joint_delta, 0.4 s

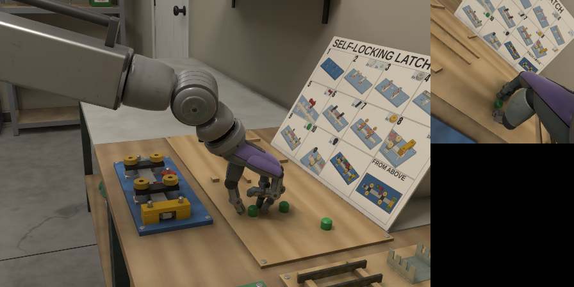R joints -50 75 208 14 -40 -22, 516 614 19, 0 0 -100, 44 90 0, 25, tips 15 27 122, 24 66 123, 6 68 122, -9 31 78, -18 32 70. Torso joints 705. Base. Camera 919 89 376, -64 68 -35, 72 69 3

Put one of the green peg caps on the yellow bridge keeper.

R500498500501503499486t500508500i500493499m500493500r500500499l500501501 B500500500
